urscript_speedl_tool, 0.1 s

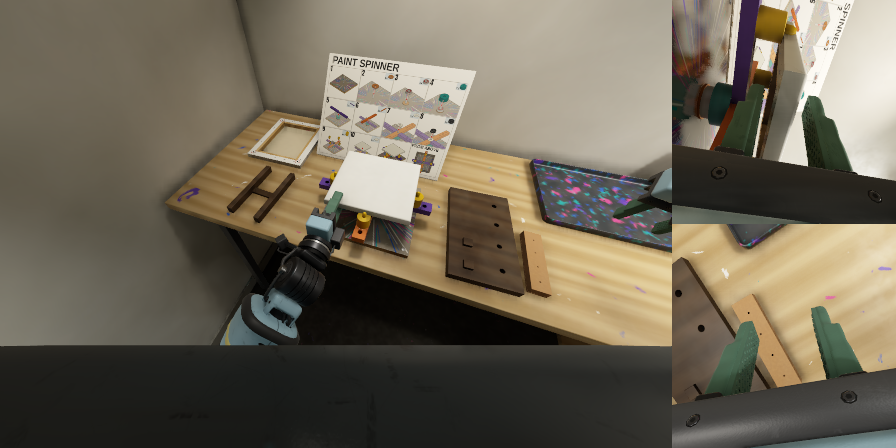R 540 315 248, 27 90 35, 78 1 -62, 44. L 4 401 366, 34 0 94, -1 -100 0, 32. Base. Head 0 53. Camera 505, 0 80 60, 100 0 0

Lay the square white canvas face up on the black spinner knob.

speedl(in_tool([0.000, 0.000, 0.000, 0.00, 0.00, 0.00]), a=5) # right
rq_move(153) # right
speedl(in_tool([0.000, 0.001, -0.043, 0.00, 0.00, 0.00]), a=5) # left
rq_move(180) # left
set_base([0.000, 0.000, 0.00])
set_head([0.00, 0.00])
